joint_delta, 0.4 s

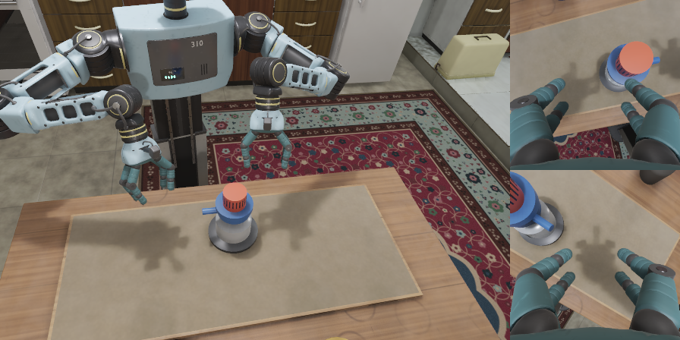R joints 71 61 -65 134 65 -88 136, 452 -179 205, 47 7 -88, 35 -93 11, 58, tips 19 -37 131, 19 37 131, -19 37 131, -19 -38 131. L joints 68 41 -55 123 -118 99 -47, 480 106 241, 45 -14 -88, -42 -91 -7, 78, tips 19 47 131, 19 -47 131, -19 -47 131, -19 47 131. Torso joints 890. Base. Camera 1034 -204 883, -61 31 -73, 38 92 7

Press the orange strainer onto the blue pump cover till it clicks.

done
